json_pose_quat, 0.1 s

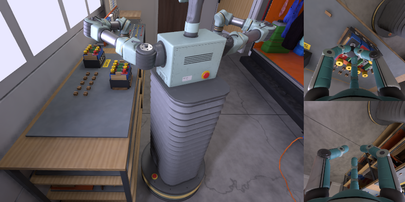R 328 -422 231, 0 0 -100, 33 94 0, 34, tips 0 -25 146, 22 12 147, -22 12 147. L 524 204 188, 0 0 -100, -69 -73 0, 14, tips 0 7 146, 17 -9 146, -17 -10 146. Base. Camera -640 439 729, 72 -27 -64, -35 -94 1
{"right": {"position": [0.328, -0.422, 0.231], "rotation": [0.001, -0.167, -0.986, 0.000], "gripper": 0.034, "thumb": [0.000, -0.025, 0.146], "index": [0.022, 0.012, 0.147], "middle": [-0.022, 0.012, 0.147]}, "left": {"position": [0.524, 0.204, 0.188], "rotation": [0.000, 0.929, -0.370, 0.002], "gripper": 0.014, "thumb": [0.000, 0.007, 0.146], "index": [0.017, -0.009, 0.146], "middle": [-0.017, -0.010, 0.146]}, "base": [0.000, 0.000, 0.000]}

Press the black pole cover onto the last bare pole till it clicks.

{"right": {"position": [0.329, -0.422, 0.231], "rotation": [0.000, -0.167, -0.986, 0.000], "gripper": 0.035, "index": [0.022, 0.013, 0.147], "middle": [-0.022, 0.013, 0.147]}, "left": {"position": [0.524, 0.205, 0.189], "gripper": 0.000, "thumb": [0.000, 0.002, 0.144], "index": [0.005, -0.004, 0.141], "middle": [-0.004, -0.006, 0.140]}}
